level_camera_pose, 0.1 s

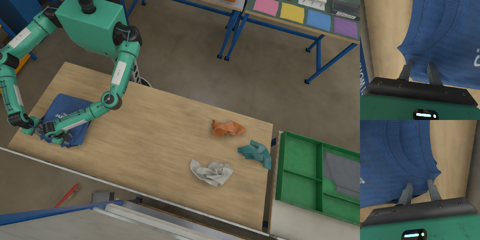R -842 1242 394, 0 100 0, -28 0 -96, 38. L -651 1242 337, 0 100 0, 27 0 96, 39. Base. Camera 2123, 7 93 37, 100 -8 0
R289811349500600500472500404038 L337810334500600500527500596039 B500500500

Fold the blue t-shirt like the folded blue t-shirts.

R290811349500600499472499404038 L337811334500600500527500596039
